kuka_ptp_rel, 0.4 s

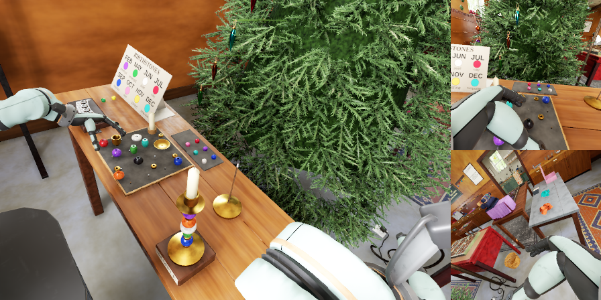R joints 1 127 2 136 70 -75 -133, 437 -402 421, 95 10 -29, -3 -92 -40, 81, tips 13 -10 103, 18 89 104, 3 90 105. L joints -21 36 13 125 76 -59 57, 354 318 138, 26 -70 -66, -92 -39 4, 81, tips 13 10 103, 18 -89 104, 3 -89 105. Torso joints 360. Base. Camera 172 -323 662, 56 52 -64, 76 -63 15

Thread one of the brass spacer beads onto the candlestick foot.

R: PTP_REL {A1 0.56, A2 -0.01, A3 -0.28, A4 0.03, A5 0.26, A6 -0.03, A7 -0.22}
L: PTP_REL {A1 -1.77, A2 2.29, A3 1.19, A4 -4.66, A5 3.44, A6 2.21, A7 -10.99}
SET_torso({t1 -1.1})
